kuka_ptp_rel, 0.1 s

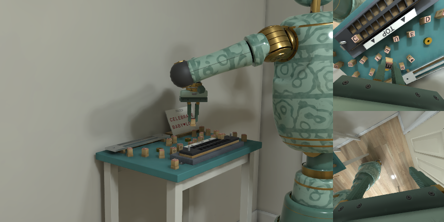R joints 41 88 -10 115 161 -150 89, 339 -458 342, 0 0 -100, 0 -100 0, 110. L joints 65 51 -70 110 107 -112 57, 441 248 116, 1 0 -100, 56 83 0, 17. Torso joints 348. Base. Camera -804 1380 438, 77 -61 -17, -62 -78 1

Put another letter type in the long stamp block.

R: PTP_REL {A1 -0.05, A2 0.02, A3 0.03, A4 -0.02, A5 -0.04, A6 0.05, A7 -0.07}
L: PTP_REL {A1 -0.60, A2 0.22, A3 -0.61, A4 4.08, A5 -0.17, A6 -0.94, A7 -3.97}
L: GRIP(0.0)
